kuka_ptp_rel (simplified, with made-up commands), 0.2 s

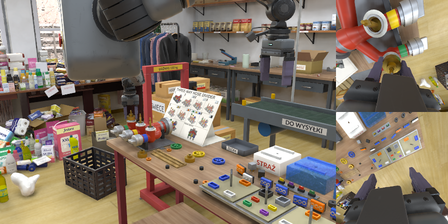R joints 115 15 -113 86 -76 26 160, 529 -78 453, 0 0 -100, 0 -100 0, 94. L joints 32 43 63 26 44 -71 144, 259 809 133, 0 0 -100, -97 25 0, 49. Torso joints 657. Base. Camera -109 -877 606, 32 91 -25, 94 -34 -2

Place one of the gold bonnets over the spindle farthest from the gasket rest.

L: PTP_REL {A1 0.08, A2 0.28, A3 0.23, A4 -0.85, A5 -0.88, A6 0.58, A7 0.73}
L: GRIP(38.6)
